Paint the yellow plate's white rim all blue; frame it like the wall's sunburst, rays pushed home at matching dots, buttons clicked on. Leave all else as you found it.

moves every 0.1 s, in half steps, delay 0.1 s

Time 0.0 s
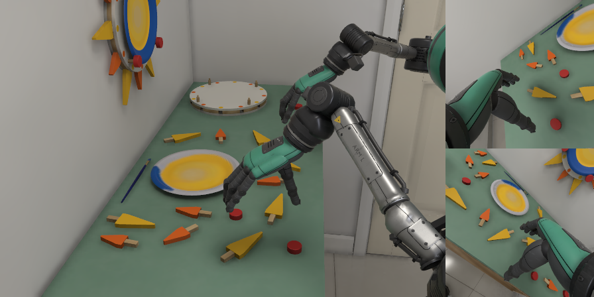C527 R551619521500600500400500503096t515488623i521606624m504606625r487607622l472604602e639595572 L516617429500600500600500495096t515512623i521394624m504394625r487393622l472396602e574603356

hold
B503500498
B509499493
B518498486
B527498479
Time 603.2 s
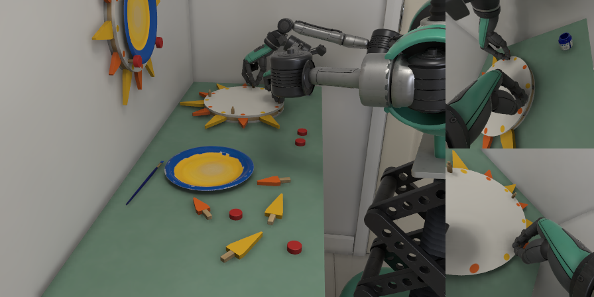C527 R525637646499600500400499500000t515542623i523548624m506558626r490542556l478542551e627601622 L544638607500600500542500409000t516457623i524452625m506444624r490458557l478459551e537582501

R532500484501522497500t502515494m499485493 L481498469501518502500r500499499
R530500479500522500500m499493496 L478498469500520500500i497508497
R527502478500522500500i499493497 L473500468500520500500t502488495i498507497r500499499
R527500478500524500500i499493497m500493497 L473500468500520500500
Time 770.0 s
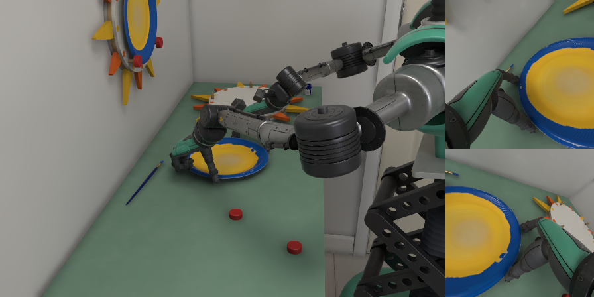C527 R516646544491599491430500571096t513487623i523606624m506606626r490540566l478539560e593604596 L481646504508599510580500441096t514512623i522395625m507394625r491460566l479461560e539580412

R499486498t503501501 L504488505t501500500i502498499
R499476498 L504478505i503498499
R499476498t504502501 L504476503
Rt505502501 Lt502499500i504497499
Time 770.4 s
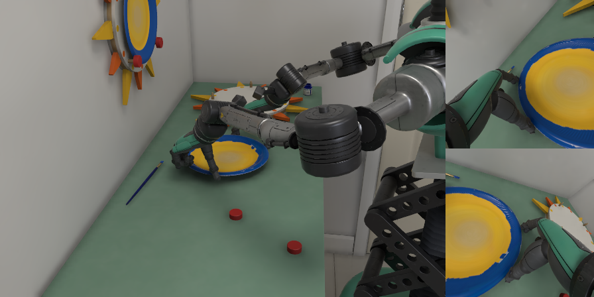C527 R516643544491599491430500571096t512487622i523606624m506606626r490540566l478539560e593604596 L481643504508599510581500441096t514513623i522396625m507394625r491460566l479461560e539579412

R499496498t506502501
Ri502499500 Lt503499501i504497499
Rt506502501 Li504498499
Rt505503501
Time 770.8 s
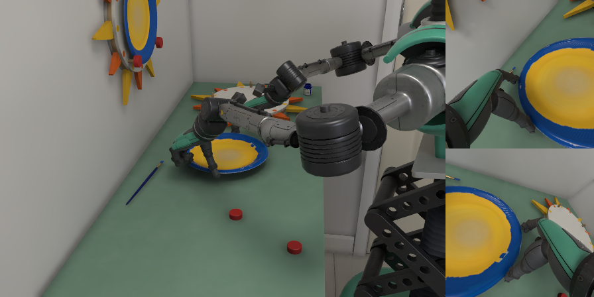C527 R516642544491599491430500571096t514487623i523606624m506606626r490540566l478539560e593603596 L481642504508599510581500441096t514512623i523393624m507394625r491460566l479461560e539579412

hold
R498496496t506503501i502496501 L504498505
R498482496i502494502 L504484505
R498468496i502492502 L503470505500504500500
R501458497498502501500i502491503 L504460507t503499500
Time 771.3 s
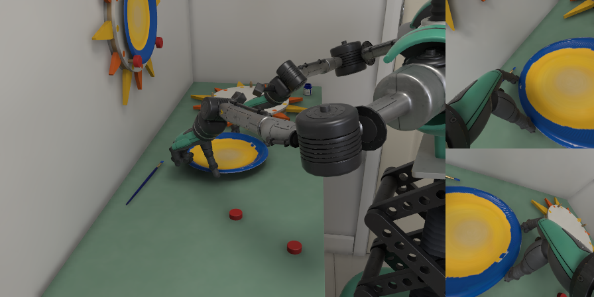C527 R516641544491599491430500571096t514487622i523605624m506606626r490540566l478539560e592603596 L481641504508599510581500441096t514512623i523394624m507394625r491460566l479461560e539579412

R502458499i502491503 L503460512500504500500
R503462510500502500500t506505502i502490503 L505462520502504499500i504498499
R504466518500502500500e503482514 L508468530t504498501
R508476530500502500500i502491502e509484522 L509476542500504500500t505497501
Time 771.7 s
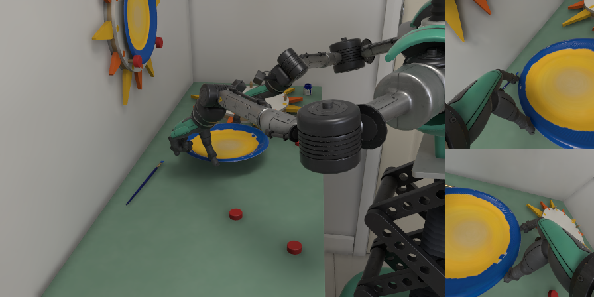C527 R517633545491599491431500572096t515485622i523601625m506606626r490540566l478539560e592601597 L481634505508599510580500440096t514513622i523395624m507394625r491460566l479461560e539577412

R510484538500502500500t505507502i502491502 L511484550500506500500t505498500e478492528
R510492544498502501500t505508503 L513492554t506499500
R510494544498502501500 L514496556502504499500t505501499
R512498543500502500500t505508503 L514502556500504500500t505503499
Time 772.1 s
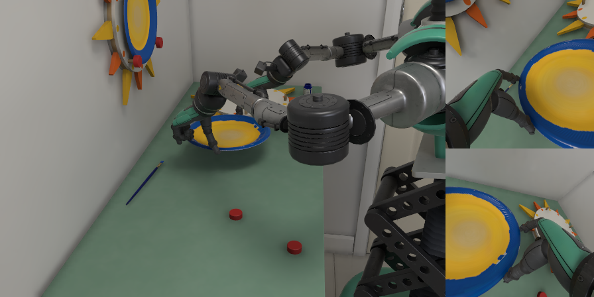C527 R519630553491599491432500573096t515485622i523599626m506606626r490540566l478539560e595598602 L482630513508599510579500438096t514514621i524395624m507394625r491460566l479461560e535576417

R509498542500502500500t506509502 L514500556
R509498542 L514500556500504500500i503497498
R512500548500502500500t500502500i500503499 L510500553t500498502i500497499
R513500549500504500500t496496499i499511497 L509498551502504499500t497497503i498498499
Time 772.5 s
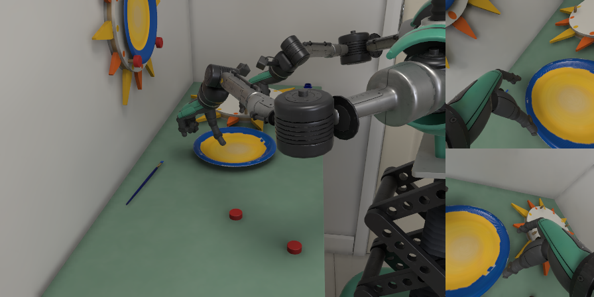C527 R521630561491599491433500574092t520493624i525592628m506606626r490540566l478539560e600598607 L484630524509599509577499436096t519516620i526396625m507394625r491460566l479461560e531577424

R513500549i499513497 L509498549t497496502i498498499
R512498548500502500500t497495499 L509500549501502502500i498499500
R512498543500502500500e528492524 L507500546501502502500e485496538
R509500527 L504498531
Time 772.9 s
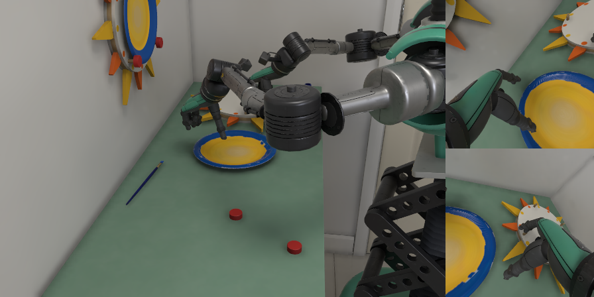C527 R523630571490599491435500576096t516489624i524605625m506606626r490540566l478539560e607598613 L486630534509599510576499435096t516512623i524397625m507394625r491460566l479461560e527578432

L502498513
hold
L501498497500500500500
hold
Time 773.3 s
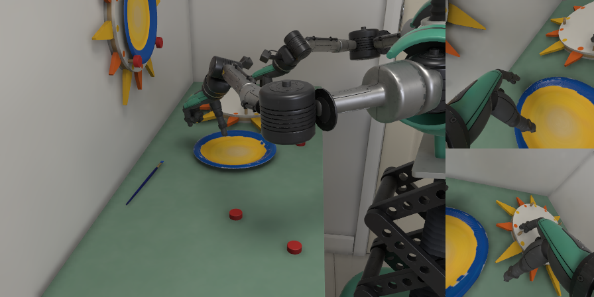C527 R524630574490599491435500576096t515488623i524606624m506606626r490540566l478539560e609598615 L486630538509599510575500434096t516512623i524394624m507394625r491460566l479461560e526577435

L500498500
L500500500
hold
hold
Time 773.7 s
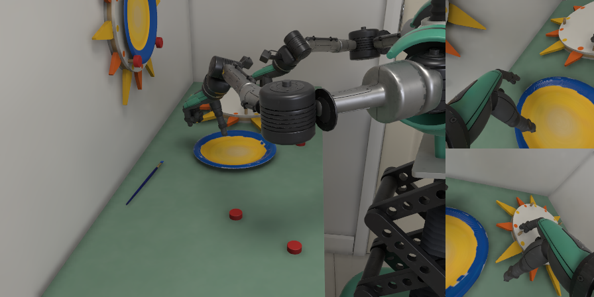C527 R524630574490599491435500576096t515487623i524606624m506606626r490540566l478539560e609598615 L486630538509599510575500434096t516512623i524394624m507394625r491460566l479461560e526577435

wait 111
Li499500500m499508500
Li496500500m498530494
Li493500500m498553474
Li493501500m500552453
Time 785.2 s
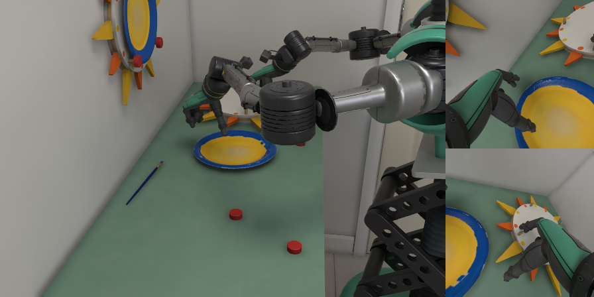C527 R524630574490599491435500576096t515487623i524606624m506606626r490540566l478539560e609598615 L486630538509599510575500434093t516512623i521394624m505413623r491460566l479461560e526577435

Lm503532456
Li498500500
Lm500501492
Lm500500498
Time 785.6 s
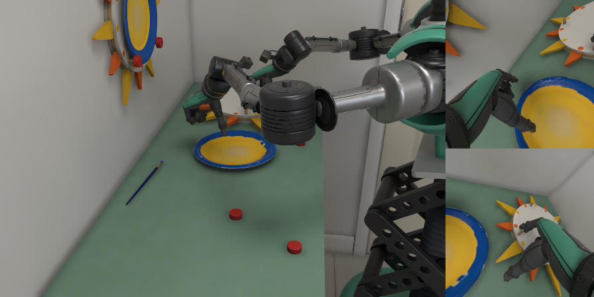C527 R524630574490599491435500576096t515487623i524606624m506606626r490540566l478539560e609598615 L486630538509599510575500434071t516512623i515394624m506456575r491460566l479461560e526577435

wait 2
Ri498500500m500492500
Ri496500500m499465492
Ri493500499m499444470
Ri493500499m500449453
Rm501472457
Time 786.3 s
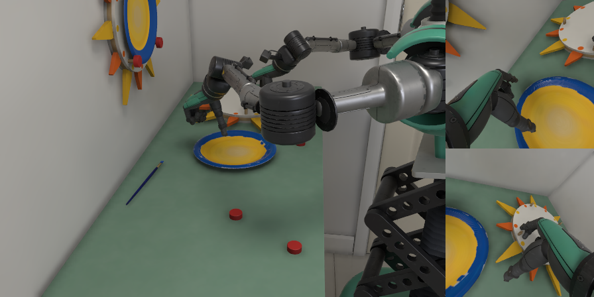C527 R524630574490599491435500576086t515487623i520605624m505571617r490540566l478539560e609598615 L486630538509599510575500434072t516512623i515394624m506456575r491460566l479461560e526577435

hold
hold
hold
hold
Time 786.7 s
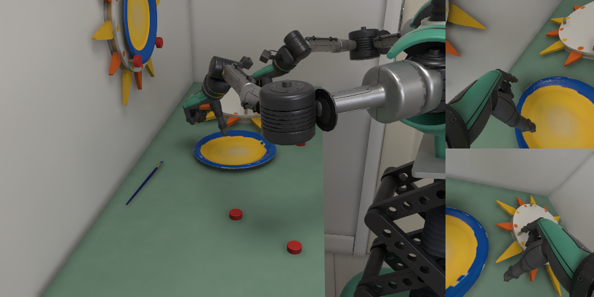C527 R524630574490599491435500576070t515487623i515601625m506543575r490540566l478539560e609598615 L486630538509599510575500434072t516512623i515394624m506456575r491460566l479461560e526577435

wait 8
R505500487495502507500 L495500485506504495500
R509502473488502517500 L490502465515508486500
R515506457481502525500 L483506446523512480500
R517506447477502529500 L481508438526514476500
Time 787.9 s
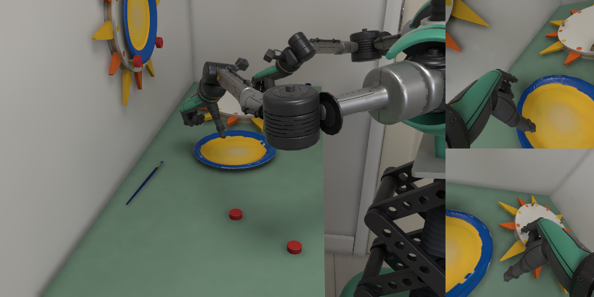C527 R525630571483598486436500577070t515487623i515601625m506543575r490540566l478539560e610599615 L485631534515598516573500432072t516512623i515394624m506456575r491460566l479461560e527578432

R517508443476504532500 L477506435529514473500
R517508445476504532500 L475506436529514473500
R515512453478502528500e531528500 L480510445525514474500
R514516464483502524500e530522501 L485514456521512479500
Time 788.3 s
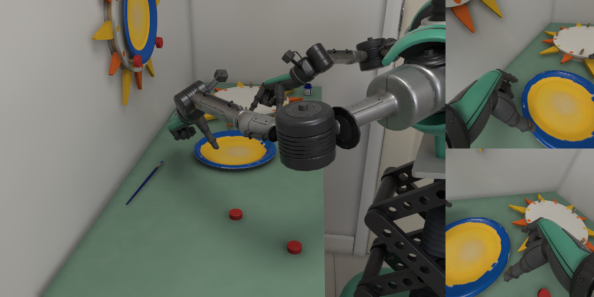C527 R527631559462588471438499578070t515487623i515601625m506543575r490540566l478539560e617606615 L481632522534589531566501425072t516512623i515394624m506456575r491460566l479461560e532582423

R508526476489500514500 L491524473513508485500
R505532487 L495532485
R502524495498500501500 L500524496
hold
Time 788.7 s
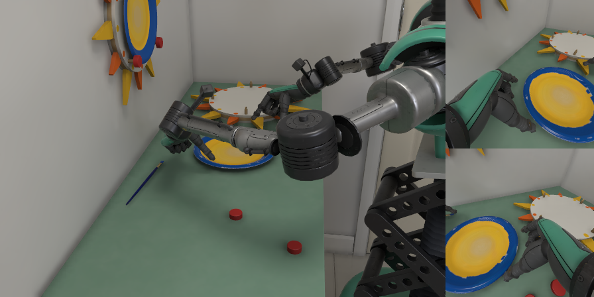C527 R528636555455583466438499578070t515487623i515601625m506543575r490540566l478539560e621610615 L480637517543583536563501422072t516512623i515394624m506456575r491460566l479461560e533586422

L502500499
hold
hold
hold
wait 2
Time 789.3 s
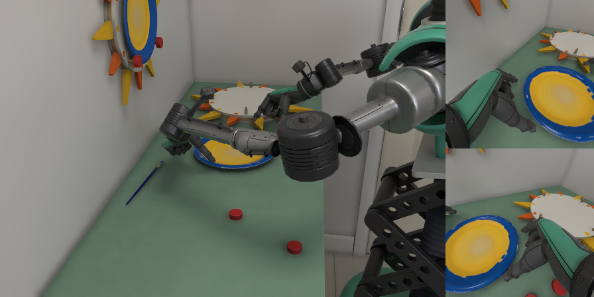C527 R529637554455582466438499579070t515487623i515601625m506543575r490540566l478539560e622611615 L480637517543583536563501422072t516512623i515394624m506456575r491460566l479461560e533587422

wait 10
R499512503 L504512503
R499524503 L505526506
R498534501 L508536507
R497534499 L505534506
R496530497 L506530504
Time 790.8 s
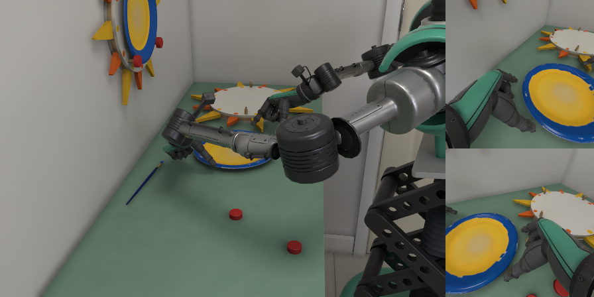C527 R528641555455582466438499579070t515487623i515601625m506543575r490540566l478539560e623612614 L481641518543583536563501422072t516512623i515394624m506456575r491460566l479461560e533588423

R496524495 L504524503
R498518496 L504518503
R499514498 L503514501
L503506501
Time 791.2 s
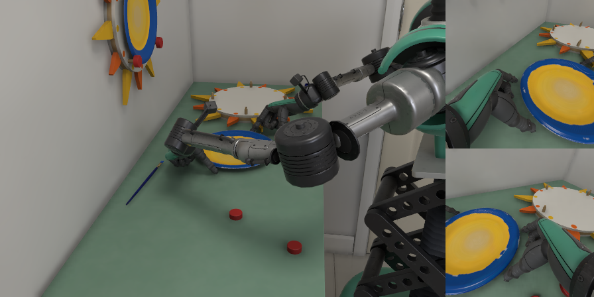C527 R527646554455582466438499579070t515487623i515601625m506543575r490540566l478539560e623614613 L482647519543583536563501422072t516512623i515394624m506456575r491460566l479461560e533591424

R499504498t499501500 Lt499500500
hold
Ri500505498 Lt498500500
Rt498502501i500506498 L500504500503500501500
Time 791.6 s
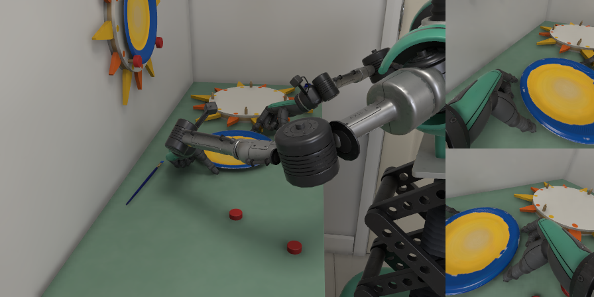C527 R527647554455582465438499579071t516486622i515601625m506543575r490540566l478539560e623614613 L482647519544583535563500422072t516513623i515394624m506456575r491460566l479461560e533591424

hold
Rt498503501i500506498 L502504499t497499500
Ri500501500 Le499494498
Rt497503501 L502504499t496498500
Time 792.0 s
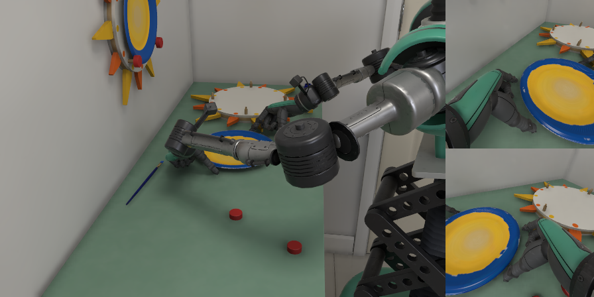C527 R527647554455582465438499579073t516487623i515607623m506543575r490540566l478539560e623614613 L482647519544582536563501422073t517513622i515394624m506456575r491460566l479461560e533591424

Lt497497500
Ri500499500 Lt497495500
Lt496495501
R499502498 L501502502
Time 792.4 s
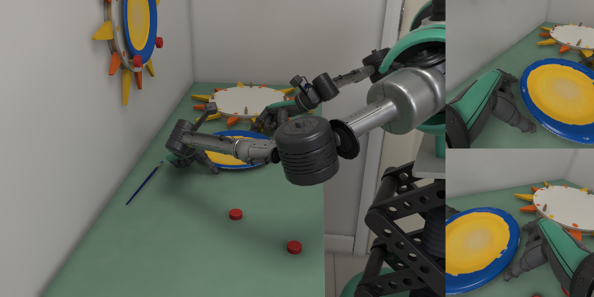C527 R527647554455582465438499579072t516488623i515606624m506543575r490540566l478539560e623614613 L482647519544583536563501422072t517512622i515394624m506456575r491460566l479461560e533590424

R496500497e491496500 L504500505
R493498495t497502500 L507498505t496495501
R490498494 L508500507
R490500494 L509500509
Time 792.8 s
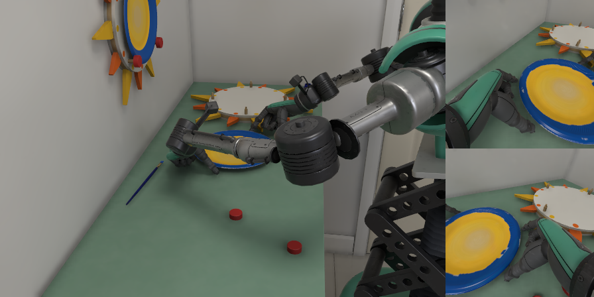C527 R527646554455582465438500579072t514488623i515605623m506543575r490540566l478539560e622614613 L483647519544583536563501422072t514512622i515394624m506456575r491460566l479461560e533590423

R490502494t500502501 L508502507
R493502495 L507502505
R495502494 L507502505t500497500
R496502495t501503501 Lt501498500
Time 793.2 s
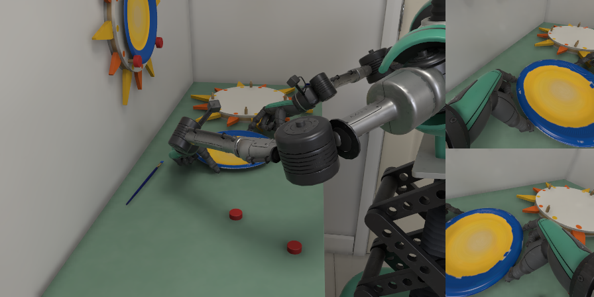C527 R525646553455582465438499579072t513487623i515606623m506543575r490540566l478539560e620614612 L484646520543583536563501422070t512510623i515394624m506456575r491460566l479461560e533590423

Rt503503501 Lt503498500
Lt503498501
Rt504503501 Lt503498501
Lt503497501i501502501
